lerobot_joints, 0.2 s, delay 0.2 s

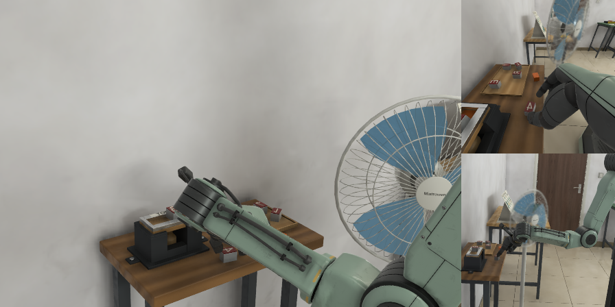R joints -3 14 89 -51 -94 125, 626 -160 49, 50 -30 -81, -48 -88 3, 25, tips 19 26 148, 20 87 150, 8 53 89, -14 49 80. Torso joints 699. Camera 57 592 563, 58 -75 -32, -78 -62 3
{"j1.pos": -2.8, "j2.pos": 14.1, "j3.pos": 89.3, "j4.pos": -50.7, "j5.pos": -94.1, "j6.pos": 124.9, "grip.pos": 22, "thumb_x.pos": 19.1, "thumb_y.pos": 25.6, "thumb_z.pos": 148.4, "index_x.pos": 19.6, "index_y.pos": 87.1, "index_z.pos": 150.2, "middle_x.pos": 8.3, "middle_y.pos": 52.9, "middle_z.pos": 89.4, "ring_x.pos": -13.7, "ring_y.pos": 48.5, "ring_z.pos": 79.8, "t1.pos": 698.8}

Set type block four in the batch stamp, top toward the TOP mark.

{"j1.pos": -1.6, "j2.pos": 15.2, "j3.pos": 84.0, "j4.pos": -50.3, "j5.pos": -89.6, "j6.pos": 126.6, "grip.pos": 22, "thumb_x.pos": 19.2, "thumb_y.pos": 25.1, "thumb_z.pos": 148.4, "index_x.pos": 19.5, "index_y.pos": 86.5, "index_z.pos": 149.8, "middle_x.pos": 8.2, "middle_y.pos": 53.0, "middle_z.pos": 89.2, "ring_x.pos": -13.6, "ring_y.pos": 48.5, "ring_z.pos": 79.9, "t1.pos": 698.8}
